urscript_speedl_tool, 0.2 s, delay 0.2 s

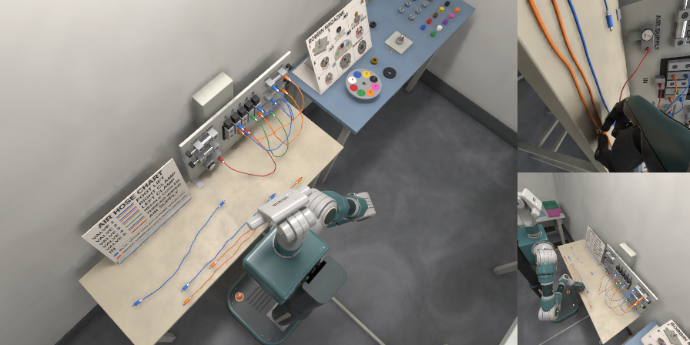R 153 1692 540, 44 77 47, -72 -1 69, 0, tips 17 38 107, 18 59 109, 6 43 74, -10 40 66, -21 39 59. Base. Camera 1702, 4 92 39, 100 -4 0

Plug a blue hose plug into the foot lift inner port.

speedl(in_tool([0.003, -0.001, 0.001, 0.00, 0.00, 0.00]), a=5)
rq_move(255)
set_thumb([0.005, 0.018, -0.010])
set_index([0.003, -0.014, -0.009])
set_middle([0.000, 0.000, -0.012])
set_ring([0.000, 0.000, -0.012])
set_little([0.004, 0.005, -0.006])
set_base([0.000, 0.000, 0.00])
